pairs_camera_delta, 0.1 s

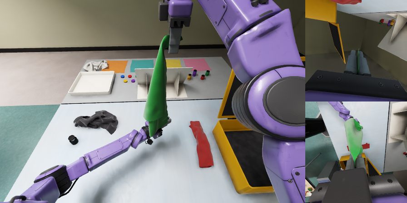R 62 -162 410, 0 70 72, -6 -72 69, 7. L 86 103 749, 83 -39 39, -56 -60 58, 7. Base. Head 9 46. Camera 791, 0 -70 -72

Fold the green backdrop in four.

R: position x=+1 y=+3 z=+3 rotation rx=+0.0 ry=+0.0 rz=+0.1 grip=-7 | L: position x=-13 y=+1 z=-2 rotation rx=-1.0 ry=+2.2 rz=+6.6 grip=-4 | base forward=+0 left=+0 turn_left=+0.0
